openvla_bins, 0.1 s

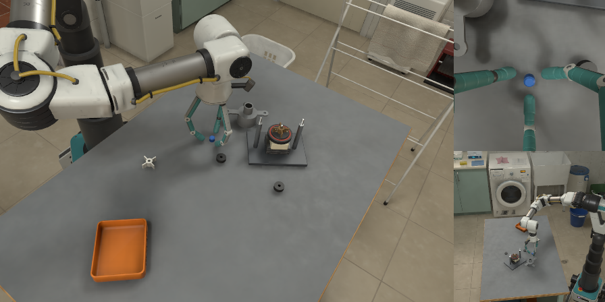R -40 -37 936, -7 65 76, -38 69 -62, 37, tips 0 -26 199, 21 12 198, -21 12 198. Base. Camera 706, 7 -64 -76

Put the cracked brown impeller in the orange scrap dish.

132 118 116 128 125 125 71 128 128 128 128 128 128 128 128 128 128 128 128
